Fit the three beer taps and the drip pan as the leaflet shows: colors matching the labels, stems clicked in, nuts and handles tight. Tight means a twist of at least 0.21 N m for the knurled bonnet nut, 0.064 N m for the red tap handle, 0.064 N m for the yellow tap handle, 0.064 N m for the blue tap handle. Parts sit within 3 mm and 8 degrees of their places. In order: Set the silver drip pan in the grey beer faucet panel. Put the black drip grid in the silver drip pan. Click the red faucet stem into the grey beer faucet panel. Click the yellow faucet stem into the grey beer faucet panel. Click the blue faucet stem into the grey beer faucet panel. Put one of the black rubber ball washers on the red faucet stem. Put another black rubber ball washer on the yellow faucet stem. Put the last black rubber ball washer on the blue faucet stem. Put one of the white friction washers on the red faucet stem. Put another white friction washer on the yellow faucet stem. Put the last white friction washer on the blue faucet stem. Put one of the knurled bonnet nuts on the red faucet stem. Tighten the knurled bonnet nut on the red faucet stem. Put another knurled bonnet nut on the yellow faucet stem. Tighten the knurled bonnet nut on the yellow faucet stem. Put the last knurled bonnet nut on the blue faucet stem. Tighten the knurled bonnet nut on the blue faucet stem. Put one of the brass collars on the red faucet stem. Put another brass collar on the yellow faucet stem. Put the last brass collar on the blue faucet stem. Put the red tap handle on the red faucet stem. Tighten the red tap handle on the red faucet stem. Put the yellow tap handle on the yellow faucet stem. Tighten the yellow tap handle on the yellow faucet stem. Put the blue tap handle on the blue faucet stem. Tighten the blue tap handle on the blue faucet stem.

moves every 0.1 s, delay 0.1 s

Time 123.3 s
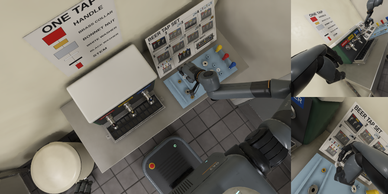C579 R552793333500600500442500582006t517529608i525559609m506545563r487542557e643701294 L436783198505585553494553415022t517473623i525434624m506434625r486434621e498724114

R463475468e488513506
R463477468e485518506
R463479468
R462480468
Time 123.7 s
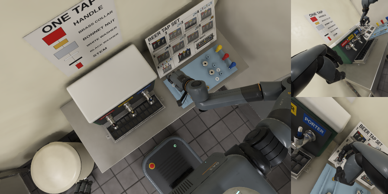C579 R536782319500600500442500582006t517529608i525559609m506545563r487542557e638706296 L436783198504585553494553415022t517473623i525434624m506434625r486434621e498724114

R461482468
R460484468e464531505
R459486468e459529505
R458488468e454528502
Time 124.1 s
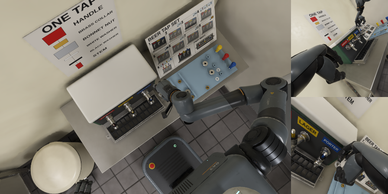C579 R518775306500600500442500582006t517529608i525559609m506545563r487542557e625719298 L436783198504585553494553415022t517473623i525434624m506434625r486434621e498724114

R458490468e451527499
R458492468e449523496
R457494468e448519493
R457496468e448515490
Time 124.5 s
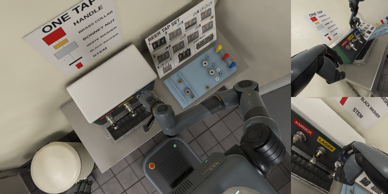C579 R500771292501600500442500582006t517529608i525559609m506545563r487542557e603731299 L436783198504585553494553415022t517473623i525434624m506434625r486434621e498724114

R457497468e448512488
R457497469e449508486
R458498470e452504485
R461499472e457501484
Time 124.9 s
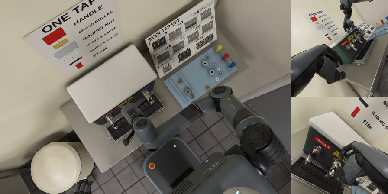C579 R480770278501600500442500582006t517529608i525559609m506545563r487542557e580736294 L436783198504585553494553415022t517473623i525434624m506434625r486434621e498724114

R467503479500500501500e467499485
R474508487e477499488
R481511495e485499492
R487511499
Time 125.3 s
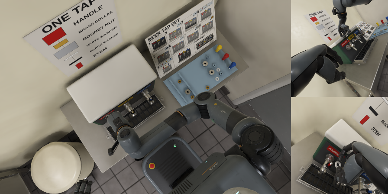C579 R467772270501600500442500582006t517529608i525559609m506545563r487542557e564736287 L435783198505585553494553415022t517473623i525434624m506434625r486434621e498724114

R493507500
hold
hold
hold
R501503501
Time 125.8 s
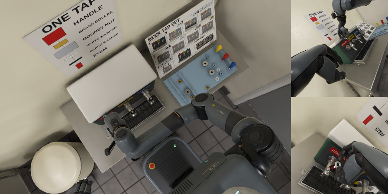C579 R464774270500600500442500582006t517529608i525559609m506545563r487542557e562736286 L435783198505585553494553415022t517473623i525434624m506434625r486434621e498724114

R501505501
R501506501
R500506500
R500504500
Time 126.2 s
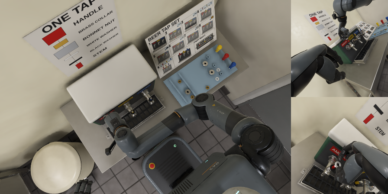C579 R464776271500600500442500582006t517529608i525559609m506545563r487542557e562736286 L436783198505585553494553415022t517473623i525434624m506434625r486434621e498724114

hold
hold
R500504500
R500508500
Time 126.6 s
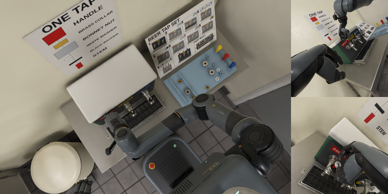C579 R464777271500600500442500582006t517529608i525559609m506545563r487542557e562736286 L436783198505585553494553415022t517473623i525434624m506434625r486434621e498724114

R500511500
R500511500
R500509500
R500506500t501505498i500496498r500501500
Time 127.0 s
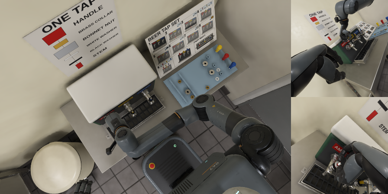C579 R464781271500600500442500582006t517529608i525559609m506545563r487542557e563737285 L435783198505585553494553415022t517473623i525434624m506434625r486434621e498724114

R500503500t500502499i500499499r500501500
Rt500499500i500501500r500499500
Rt500498500r500499500
Rt500497500i500502500
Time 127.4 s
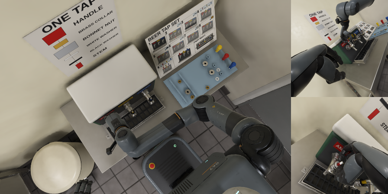C579 R464783271500600500442500582006t517529608i525560609m506545563r486543557e563737284 L436783198505585553494553415022t517473623i525434624m506434625r486434621e498724114

Ri500505500m500499504r500499503
Rt501500500m500500506r500499505
Rt500501500m500500506r500500506
R501498500t500501500m500500506r500499506
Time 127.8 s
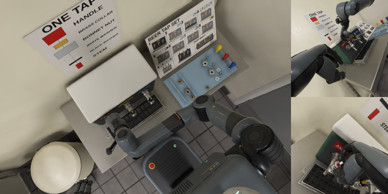C579 R464783271500600500442500582010t517527608i526564609m506544566r487541559e563737284 L436783198505585553494553415022t517473623i525434624m506434625r486434621e498724114

R501491500m500500505r500499505
R501482500t500498500i500502500m500499505
R503475502e499495507
R509474504500501500500t500498500e504496509
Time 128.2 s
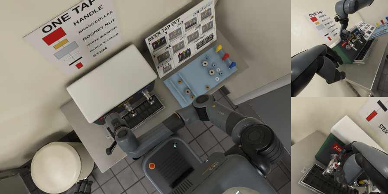C579 R464779271500600500442500582011t517528607i526565609m506544573r487540566e563737285 L436783198505585553494553415022t517473623i525434624m506434625r486434621e498724114

R525484511500504500500e518501510
R540495518500506500500e534505512
R548500522500507500500e542505512
R550501523500508499500e545503510
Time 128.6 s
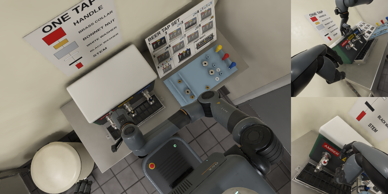C579 R474772275500600500446500584013t517526607i526567609m506543575r487540566e571737289 L435783198505585553494553416022t517473623i525434624m506434625r486434621e498724114

R550501523500508499500e547501508
R550501523500508499500e549498507
R550502523500508499500e550494505
R550503523500507500500e551490504
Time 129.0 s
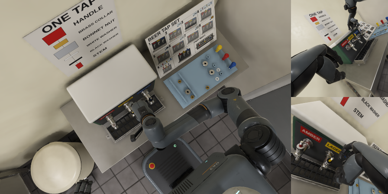C579 R496772285500600500456500590013t517526607i526567609m506543575r487540566e592737293 L436783198505585553494553416022t517473623i525434624m506434625r486434621e498724114

R550504523500507500500e551487502
R550506523500507499500e550483499
R549508523500508499500e549478498
R547509524500508500500
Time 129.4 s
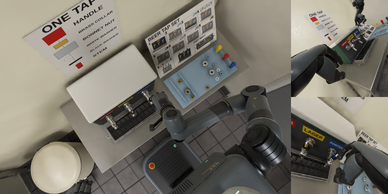C579 R518774294500600500466500594013t517526607i526567609m506543575r487540566e614731293 L436783198505585553494553415022t517473623i525434624m506434625r486434621e498724114

R547511524500507500500
R547512524501506499500
R547513524501506499500e536463496
R546515524500507500500e532461496
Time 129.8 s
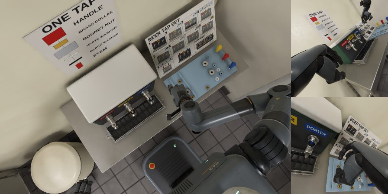C579 R539778304500600500476500597013t517526607i526567609m506543575r487540566e635719291 L436783198505585553494553416022t517473623i525434624m506434625r486434621e498724114

R546517524500507500500e526461496
R545518524500506500500
R544518525500506500500
R544519525500506500500
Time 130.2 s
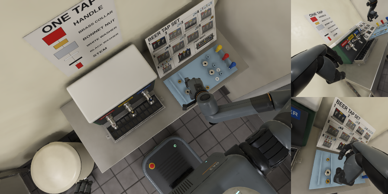C579 R559785315500600500486500599013t517526607i526567609m506543575r487540566e646702289 L436783198505585553494553416022t517473623i525434624m506434625r486434621e498724114

R544520525501506500500
R544521525501506500500
R544521524500506500500e504485498
R544522524500506500500e503490498
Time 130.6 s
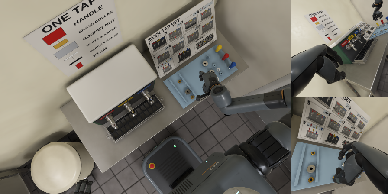C579 R579794325500600500495500600013t517526607i526567609m506543575r487540566e651692287 L436783198505585553494553416022t517473623i525434624m506434625r486434621e498724114

R544521525500506500500e503497496
R543522524500506500500e503503495
R536526520500505500500e502513494
R528531515500504499500e501524492
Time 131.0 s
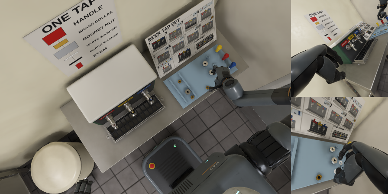C579 R598804336499600500504500600013t517526607i526567609m506543575r487540566e652690285 L436783198505585553494553415022t517473623i525434624m506434625r486434621e498724114

R516527509e499525493
R506520503501501500500e498519495
R501511501
hold
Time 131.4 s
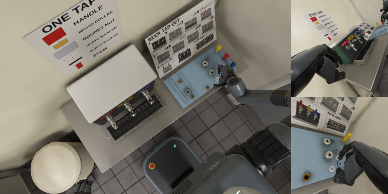C579 R606815340500600500508500600013t517526607i526567609m506543575r487540566e652699282 L436783198504585553494553415022t517473623i525434624m506434625r486434621e498724114

hold
hold
R501508500
R501516500
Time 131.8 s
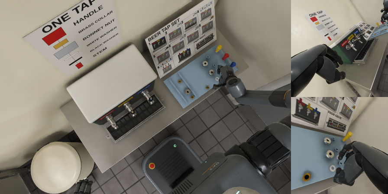C579 R606816340500600500508500600013t517526607i526567609m506543575r487540566e652700282 L436783198505585553494553415022t517473623i525434624m506434625r486434621e498724114

R501518500
R501516501
R501514500
R500511499
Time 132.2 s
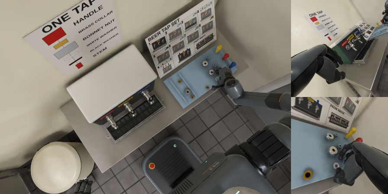C579 R607824340500600500508500600013t517526607i526567609m506543575r487540566e650707280 L436783198504585553494553415022t517473623i525434624m506434625r486434621e498724114

R499507499
hold
R500501500
Rt500502500i500498500
Rt500504500i499495500
hold
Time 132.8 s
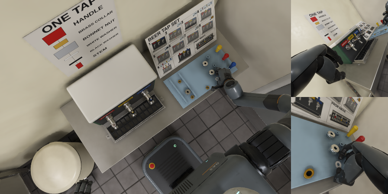C579 R606826340500600500508500600012t517526607i526566609m506543575r487540566e649710279 L436783198505585553494553415022t517473623i525434624m506434625r486434621e498724114

Rt500503501i499496501
Ri499496501
Rt500502500i499495500
Rt500498500i500499500
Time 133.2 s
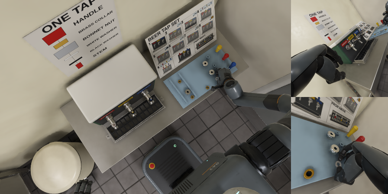C579 R606826340500600500508500600006t517530608i525561609m506543575r487540566e649710279 L436783198505585553494553416022t517473623i525434624m506434625r486434621e498724114

Rt501501499i500498498m500500499r500500499
Rt501502499i500497498m500500497r500500497
Rt501504499
Rm500500497r500500497
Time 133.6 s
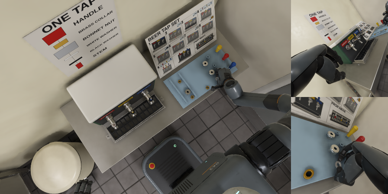C579 R606826340500600500508500600006t517529607i525560609m506543574r487540565e649710279 L436783198505585553494553415022t517473623i525434624m506434625r486434621e498724114

Ri500496499m500500497r500500497
Rm500500497r500500497
hold
R500497500m500500497r500501499
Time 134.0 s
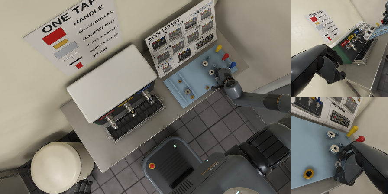C579 R606826340500600500508500600006t517529607i525560609m506544570r487540561e649710279 L436783198505585553494553415022t517473623i525434624m506434625r486434621e498724114

R500492500
R500486500t501505499i500495498m500501498r500501499
R499482499t501506498i500494497m500501498r500501498
R492474495500499500500e504475509
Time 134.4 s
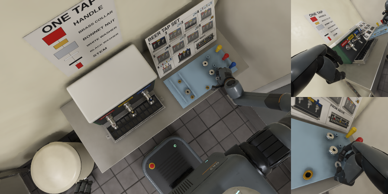C579 R606823340500600500508500600006t517529608i525559609m506544567r487541560e651707280 L436783198505585553494553415022t517473623i525434624m506434625r486434621e498724114

R483467492500497500500
R471468487500495500500t501507498m500500498r500501498
R462473482499493500500
R458475480499493499500
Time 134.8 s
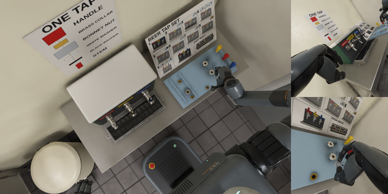C579 R599810337500600501504500600006t517530608i525559609m506545565r487542558e652696283 L436783198504585553494553415022t517473623i525434624m506434625r486434621e498724114

R458474479500493499500
R458475479500493500500e495498508
R458475480500492501500e493502508
R458475480500492500500e493506507
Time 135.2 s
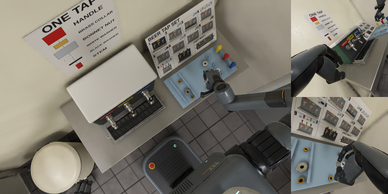C579 R581799328500600500493500600006t517530608i525559609m506545564r486543557e650694287 L436783198505585553494553415022t517473623i525434624m506434625r486434621e498724114

R457476480500493500500e492513506
R456478479500493500500e491518506
R456479479500492500500
R456479479499492500500
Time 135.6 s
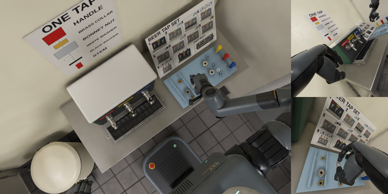C579 R562789319500600500482500598006t517530608i525559609m506545564r486543557e647699289 L436783198504585553494553415022t517473623i525434624m506434625r486434621e498724114

R456481478499492500500
R455483478500492500500
R454484478500492500500e469531509
R453485478500492500500e464529511
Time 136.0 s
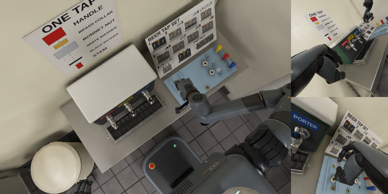C579 R542780310500600500470500595006t517530608i525559609m506545564r486543557e638712292 L436783198504585553494553415022t517473623i525434624m506434625r486434621e498724114

R453487478500492500500
R453489478500491500500
R453490478499491501500
R453491477499492501500e454518505
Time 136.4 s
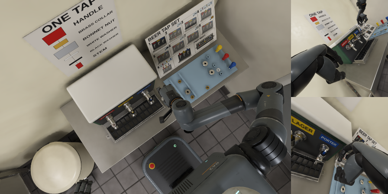C579 R522774301501600500458500591006t517530608i525559609m506545564r486543557e621725296 L436783198504585553494553415022t517473623i525434624m506434625r486434621e498724114

R453491477500492500500e452514505
R455492479500492500500e453511502
R458493480500492500500e457508500
R465499485500494501500
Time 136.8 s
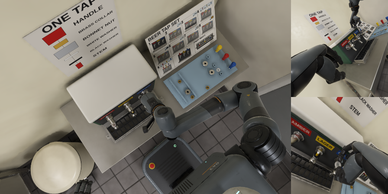C579 R501771291501600500447500585006t517530608i525559609m506545564r486543557e600732298 L436783198504585553494553415022t517473623i525434624m506434625r486434621e498724114

R473506491500497501500
R481511496
R487511498
R493506500
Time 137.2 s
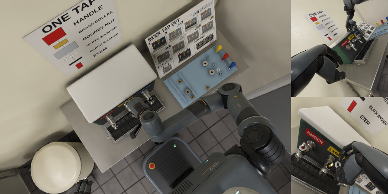C579 R488773287501600500442500581006t517530608i525559609m506545564r486543557e588734296 L435783198504585553494553415022t517473623i525434624m506434625r486434621e498724114

hold
R500500500
hold
R501501500
R501503500
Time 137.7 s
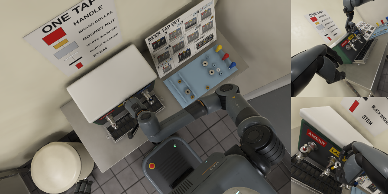C579 R486774286500600500442500582006t517530608i525559609m506545564r486543557e586735296 L436783198505585553494553415022t517473623i525434624m506434625r486434621e498724114

R501505500
R501506500
R500506500
R500504500
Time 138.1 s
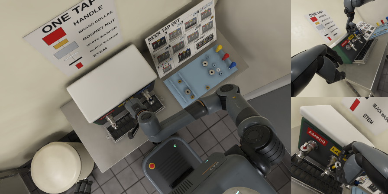C579 R487776286500600500442500582006t517530608i525559609m506545564r486543557e587735295 L435783198505585553494553415022t517473623i525434624m506434625r486434621e498724114

hold
hold
hold
R500503500
R500508500
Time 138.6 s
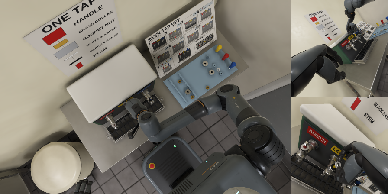C579 R487777286500600500442500582006t517530608i525559609m506545564r486543557e587735295 L436783198505585553494553415022t517473623i525434624m506434625r486434621e498724114

R500511500
R500511500
R500509500
R500506500t501505497i500496498
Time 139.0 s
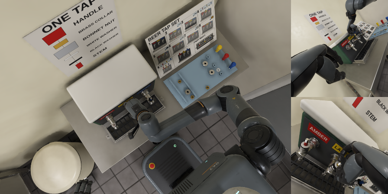C579 R486781286500600500442500582006t517530608i525559609m506545564r486543557e587736294 L436783198505585553494553415022t517473623i525434624m506434625r486434621e498724114

R500503499t500502499i500498499
Rt500499500i500501500e500498503
Rt500498500
Rt500497500i500502500
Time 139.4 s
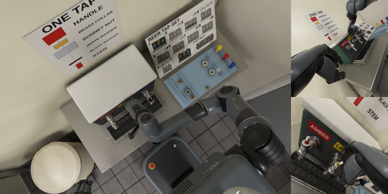C579 R486783286500600500442500582006t517530608i525560609m506545564r486543557e587736294 L436783198505585553494553415022t517473623i525434624m506434625r486434621e498724114

Rt500497500i500505500m500499504r500499503
Rt500499500m500499507r500499505
Rm500499507r500499505
R500499501t501501500m500500506r500499506
